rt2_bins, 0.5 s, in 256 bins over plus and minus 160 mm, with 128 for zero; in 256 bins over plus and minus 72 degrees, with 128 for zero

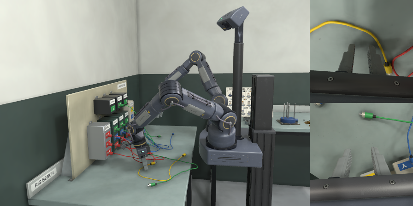R 485 -359 163, 19 -9 -98, 42 91 0, 34. L 450 246 21, -18 -8 -98, 37 -93 1, 22. Base. Camera 137 1500 574, 20 -97 -16, -98 -20 -2

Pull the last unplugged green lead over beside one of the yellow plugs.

0 128 128 128 128 128 128 176 138 132 179 128 128 128 203 128 128 128
